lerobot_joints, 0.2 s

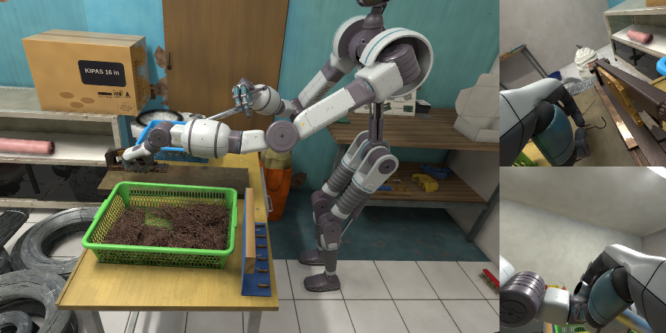R joints 36 21 -29 112 -79 47 151, 550 124 342, -14 87 -46, 42 48 77, 24, tips 22 36 153, 30 80 154, 6 81 154. L joints 67 12 -31 43 28 -49 16, 990 190 65, 5 -13 -99, -100 -4 -5, 0, tips 24 -46 133, 28 -70 135, 9 -55 82. Torso joints 535. Base. Camera 634 1310 816, -8 -85 -53, -100 5 8
{"right_j1.pos": 35.6, "right_j2.pos": 20.6, "right_j3.pos": -28.9, "right_j4.pos": 112.0, "right_j5.pos": -79.5, "right_j6.pos": 46.9, "right_j7.pos": 150.5, "right_grip.pos": 20, "right_thumb_x.pos": 21.6, "right_thumb_y.pos": 36.2, "right_thumb_z.pos": 153.1, "right_index_x.pos": 29.6, "right_index_y.pos": 80.3, "right_index_z.pos": 154.4, "right_middle_x.pos": 6.0, "right_middle_y.pos": 80.9, "right_middle_z.pos": 154.2, "left_j1.pos": 67.1, "left_j2.pos": 12.4, "left_j3.pos": -31.0, "left_j4.pos": 42.5, "left_j5.pos": 28.3, "left_j6.pos": -48.6, "left_j7.pos": 16.2, "left_grip.pos": 0, "left_thumb_x.pos": 24.2, "left_thumb_y.pos": -45.6, "left_thumb_z.pos": 132.9, "left_index_x.pos": 27.6, "left_index_y.pos": -69.7, "left_index_z.pos": 135.3, "left_middle_x.pos": 8.7, "left_middle_y.pos": -54.6, "left_middle_z.pos": 81.7, "t1.pos": 534.6, "forward.pos": 0.0, "left.pos": 0.0, "turn_left.pos": 0.0}

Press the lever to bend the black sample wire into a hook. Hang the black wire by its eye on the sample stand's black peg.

{"right_j1.pos": 35.8, "right_j2.pos": 20.8, "right_j3.pos": -29.0, "right_j4.pos": 111.7, "right_j5.pos": -79.4, "right_j6.pos": 47.3, "right_j7.pos": 150.6, "right_grip.pos": 8, "right_thumb_x.pos": 20.7, "right_thumb_y.pos": 40.2, "right_thumb_z.pos": 152.1, "right_index_x.pos": 29.6, "right_index_y.pos": 80.3, "right_index_z.pos": 154.4, "right_middle_x.pos": 6.0, "right_middle_y.pos": 81.0, "right_middle_z.pos": 154.3, "left_j1.pos": 67.5, "left_j2.pos": 14.1, "left_j3.pos": -32.1, "left_j4.pos": 42.9, "left_j5.pos": 30.6, "left_j6.pos": -48.8, "left_j7.pos": 15.5, "left_grip.pos": 0, "left_thumb_x.pos": 24.4, "left_thumb_y.pos": -48.1, "left_thumb_z.pos": 132.0, "left_index_x.pos": 28.0, "left_index_y.pos": -67.4, "left_index_z.pos": 133.9, "left_middle_x.pos": 8.6, "left_middle_y.pos": -54.2, "left_middle_z.pos": 82.3, "t1.pos": 535.0, "forward.pos": 0.0, "left.pos": 0.1, "turn_left.pos": 0.0}
